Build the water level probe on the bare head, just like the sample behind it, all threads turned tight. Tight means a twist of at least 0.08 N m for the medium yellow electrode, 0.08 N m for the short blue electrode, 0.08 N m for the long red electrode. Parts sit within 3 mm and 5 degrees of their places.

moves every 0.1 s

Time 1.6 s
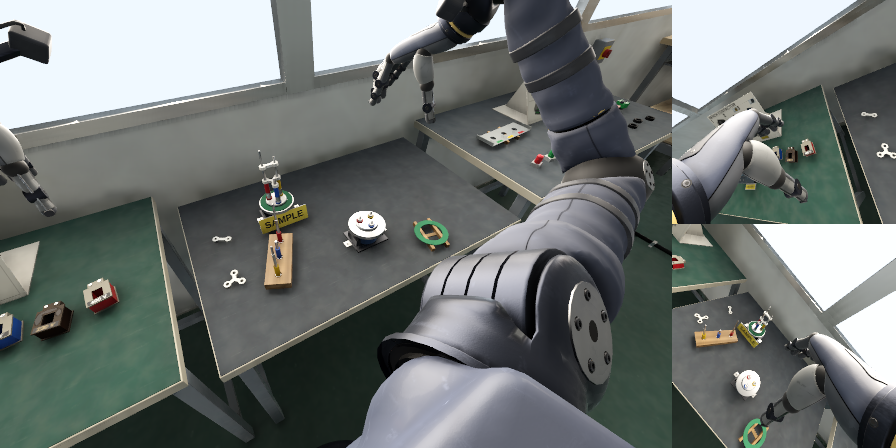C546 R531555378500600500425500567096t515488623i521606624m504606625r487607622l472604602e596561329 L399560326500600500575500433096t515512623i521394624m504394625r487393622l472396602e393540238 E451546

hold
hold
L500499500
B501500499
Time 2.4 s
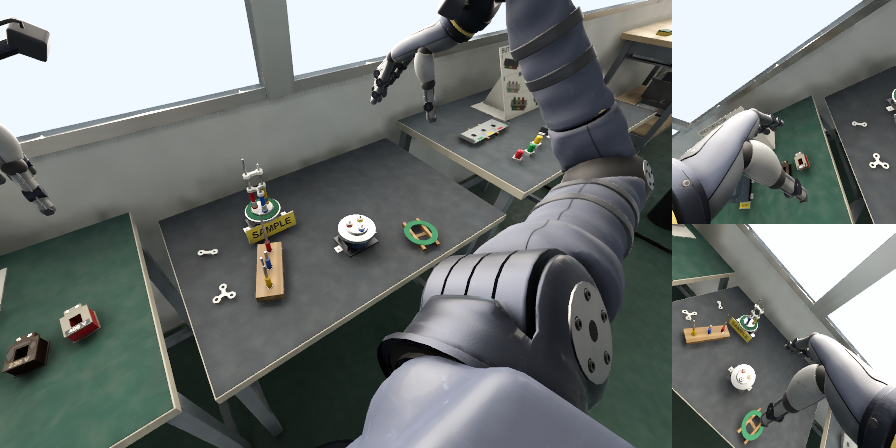C546 R532554378500600500425500567096t515488623i521606624m504606625r487607622l472604602e595562330 L400559326500600500575500433096t515512623i521394624m504394625r487393622l472396602e394540234 E451546

B539498448
B532499458
B520499476
L503496493
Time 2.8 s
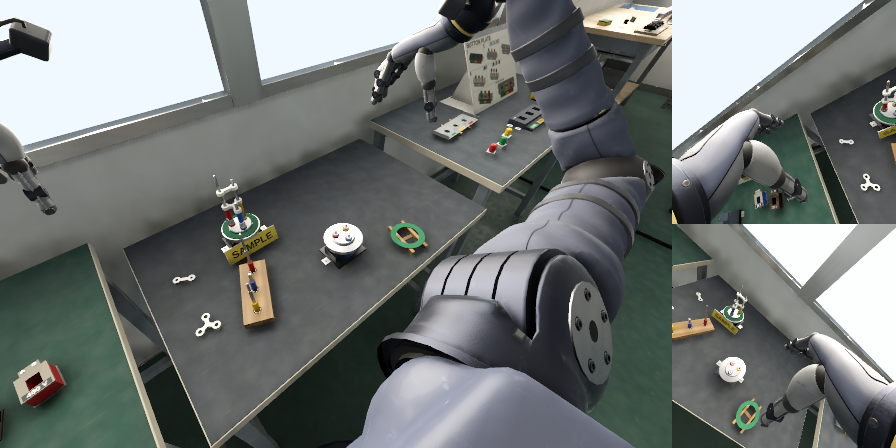C546 R532555378500600500425500567096t515488623i521606624m504606625r487607622l472604602e596561328 L400560326500600499575500433096t515512623i521394624m504394625r487393622l472396602e394539236 E451546

R500497495 L501497493
hold
hold
hold
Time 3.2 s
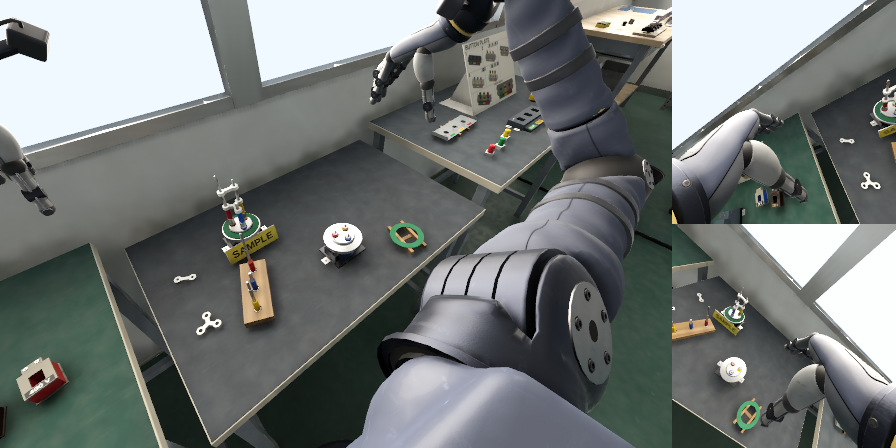C546 R531555378500600500425500567096t515488623i521606624m504606625r487607622l472604602e596561329 L399559326500600500575500433096t515512623i521394624m504394625r487393622l472396602e393540238 E451546

hold
R501499499
hold
hold
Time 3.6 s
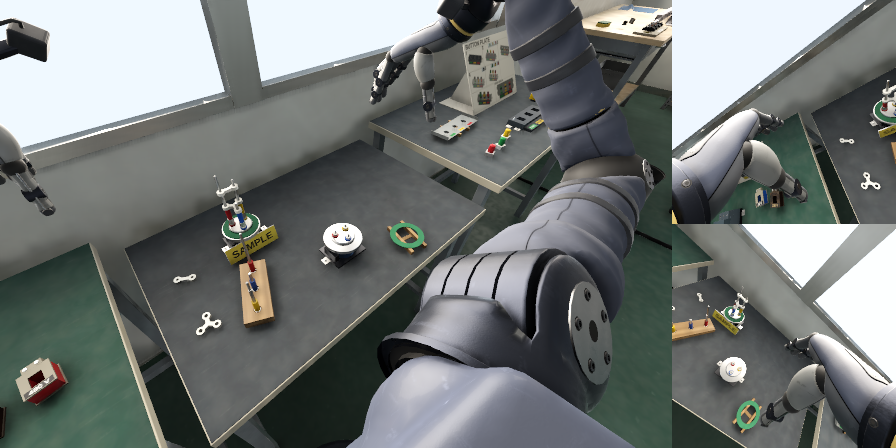C546 R531554378500600500425500567096t515488623i521606624m504606625r487607622l472604602e596561329 L399559326500600500575500433096t515512623i521394624m504394625r487393622l472396602e393540238 E451546

hold
Rm500499500
Ri498500500m500488501r500494501l500499500
Ri496500500m500457488r500467498l502482507
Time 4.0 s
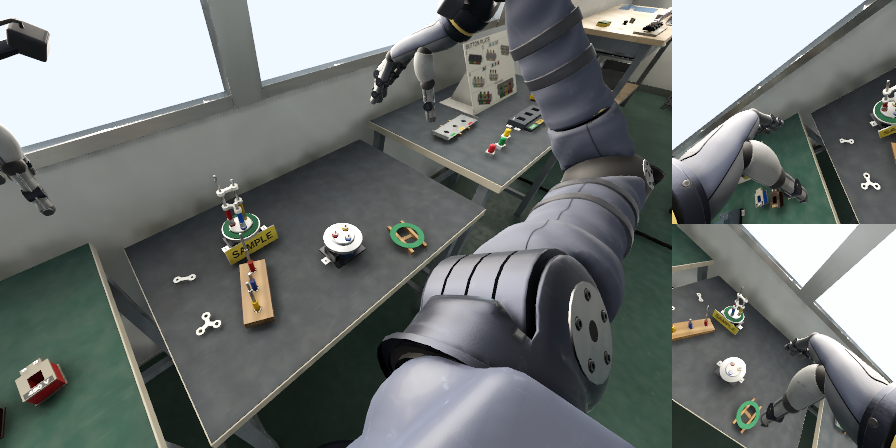C546 R532555378500600500425500567096t515488623i520606624m504599626r487603622l472603603e596561329 L399559326500600500575500433096t515512623i521394624m504394625r487393622l472396602e393540237 E451546

Ri495500500m502442464r502438474l505451500
Rm502456455r502445453l507438474
Ri498500500m502480465r503469452l505456455
Rl503484459
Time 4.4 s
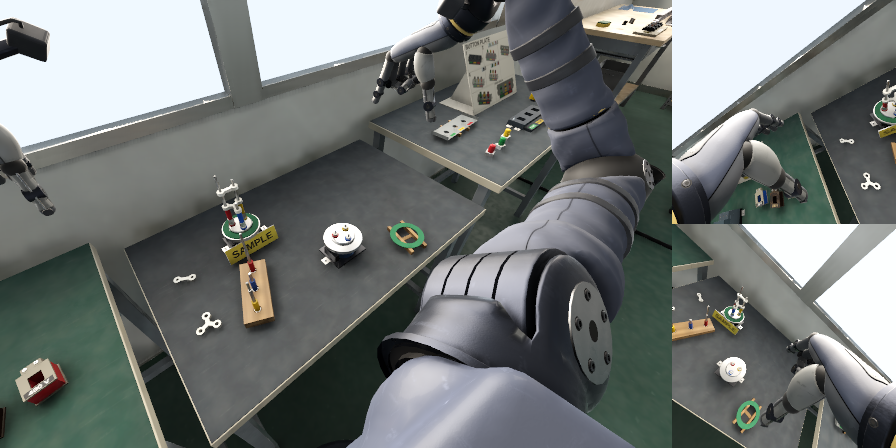C546 R532555378500600500425500567072t515488623i516604624m506545582r490541579l478539581e596561329 L399559326500600500575500433096t515512623i521394624m504394625r487393622l472396602e393540237 E451546

Rm500498493r500499491l500499480
Rm500500496r500500498
R500503500t500507501i500493501r500501496l501501497
R502509502500501500500t500512501i500489501
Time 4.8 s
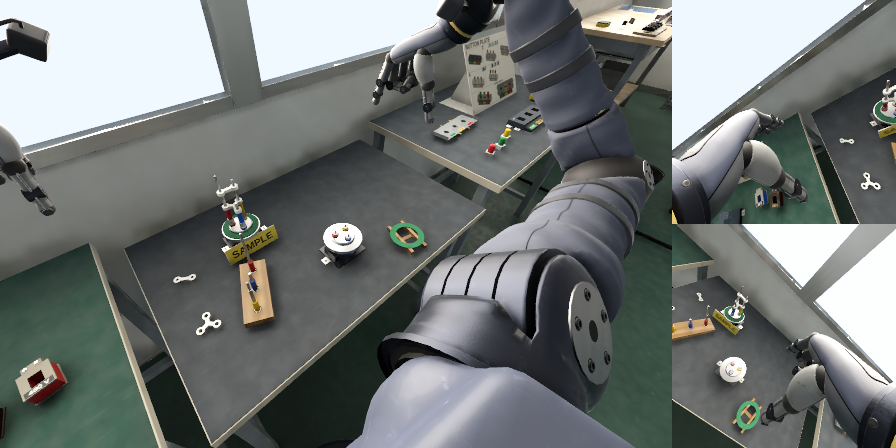C546 R531555378500600500425500567069t515489623i516604624m506544575r490540569l478539561e596562329 L399559326500600500575500433096t515512623i521394624m504394625r487393622l472396602e393540237 E451546

R504518505500502500500t500513501i500488501
R506529509500502500500t500511498i499487492
R507537511500503500500t500511491i500486486
R508540512500504500500t501513483i501488484
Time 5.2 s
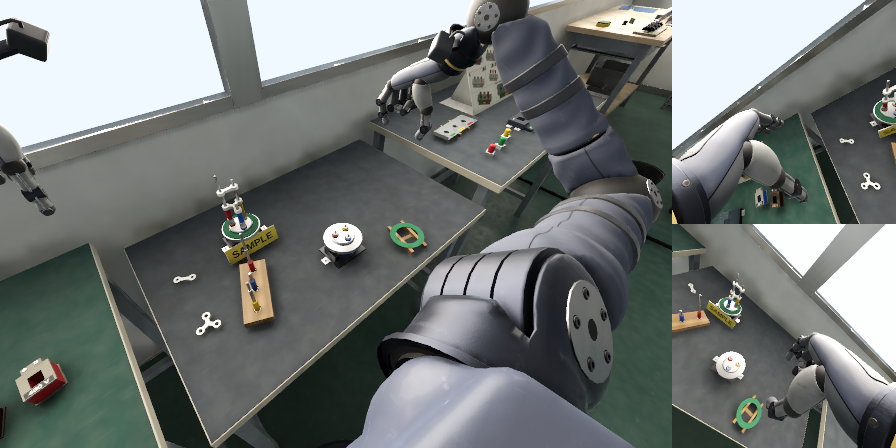C546 R534569382500600500428500570039t516508619i515581615m506544575r490540567l479540559e599567324 L399559326500600500575500433096t515512623i521394624m504394625r487393622l472396602e393540237 E451546

R508542512500503500500t500510485i501490490e506520485
R508542512500503500500t500511490i501490495e506518485
R508542512501504500500t501511497i501491499
R508542512501504500500t501509499
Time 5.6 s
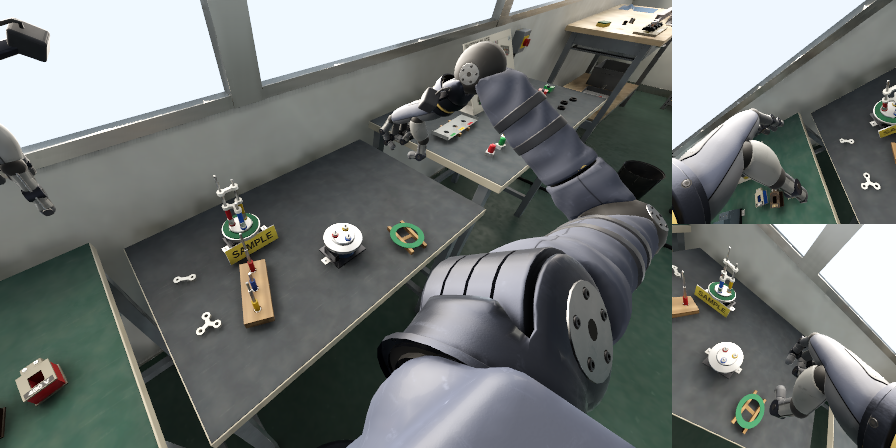C546 R538588388500600500432500574019t517522607i517570608m506544575r490540567l479540559e601574318 L399559326500600500575500433096t515512623i521394624m504394625r487393622l472396602e393540237 E451546

R508542512500503500500t500502499
R509542512500503500500
R509542512501504500500t500499500
R508542512501504501500t500499500i500498499e502506492
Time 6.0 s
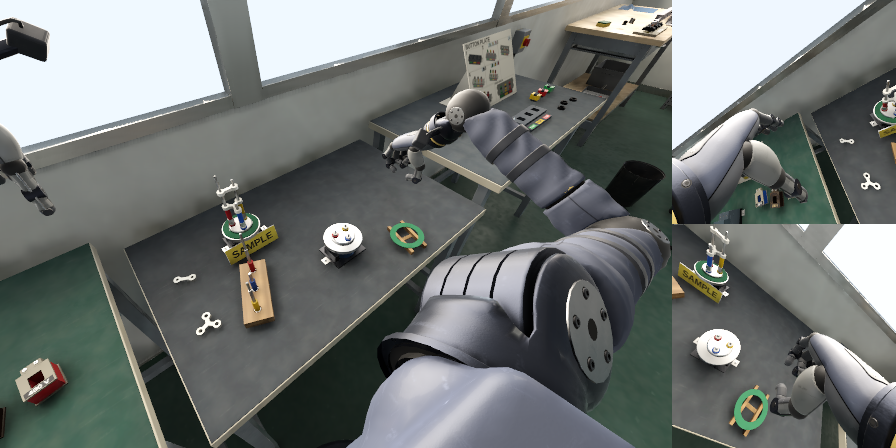C546 R542607393500600500436500577018t516523606i517569608m506544575r490540567l479540559e602578313 L399559326500600500575500433096t515512623i521394624m504394625r487393622l472396602e393540237 E451546

R508542512501504501500t501503499i501495498m500500498r500500498l500500499e501504495
R508542511500504500500t500501500i500499500m500500499r500500499l500499500e500504497
R508541512500503500500t501505499i501496499m500500498r500500498l500500499
R508541513501503500500t500501501i499502501m500500501r500500501l500500501
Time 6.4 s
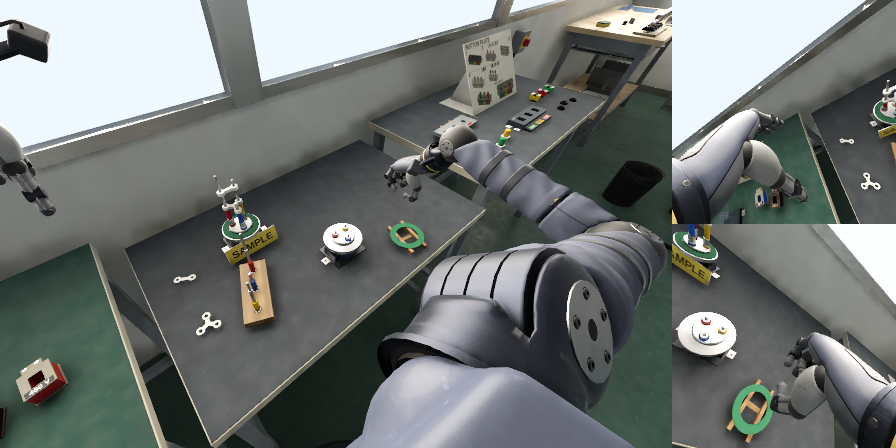C546 R545626399500600499440500580013t517526606i518565607m506544573r490540565l479539558e602580313 L399560326500600500575500433096t515512623i521394624m504394625r487393622l472396602e393540237 E451546

R508542512501504500500
R508542512501504500500r500500501
R508541512501503500500e494504507
R508539511500503500500
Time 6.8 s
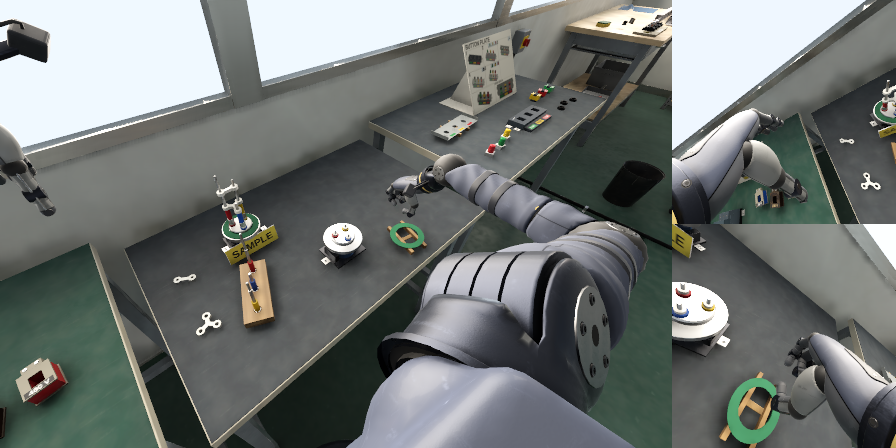C546 R549645404500600500444500583014t517526607i517568608m506544574r490540567l478539559e600583315 L399559326500600500575500433096t515512623i521394624m504394625r487393622l472396602e393540237 E451546

R507533510500503500500
R504523507501503500500
R503513503
R501505501
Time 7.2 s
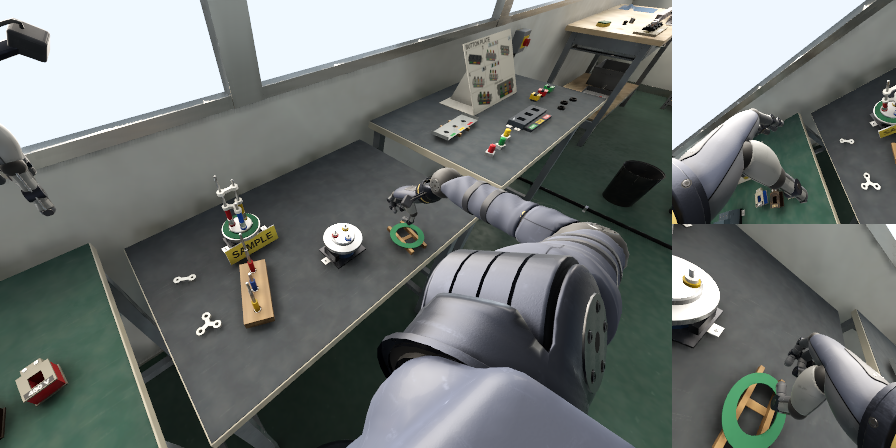C546 R551654407500600500447500585015t517526607i517568608m506544574r490540567l478539559e597586317 L399559326500600500575500433096t515512623i521394624m504394625r487393622l472396602e393540237 E451546

R500501500
hold
hold
R500505500
R500512499
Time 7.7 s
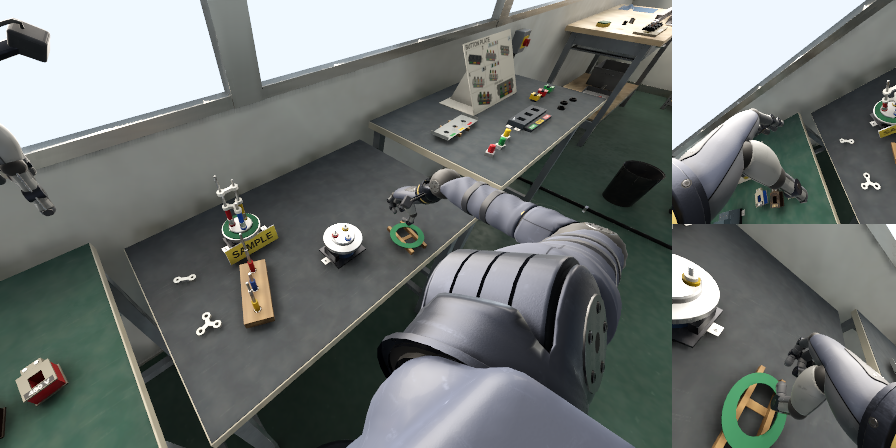C546 R551655407500600500447500585015t517526607i517568608m506544574r490540567l478539559e596586317 L399559326500600500575500433096t515512623i521394624m504394625r487393622l472396602e393540237 E451546

R500518499
R500520499
R500517500
R500512500
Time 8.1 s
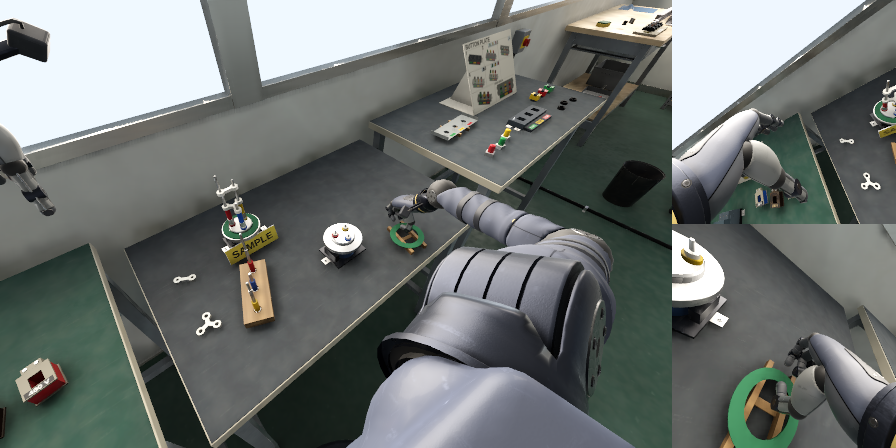C546 R551663407500600500447500585015t517526607i517568608m506544574r490540567l478539559e594590318 L399559326500600500575500433096t515512623i521394624m504394625r487393622l472396602e393540237 E451546

R500507499
R501504499
hold
hold
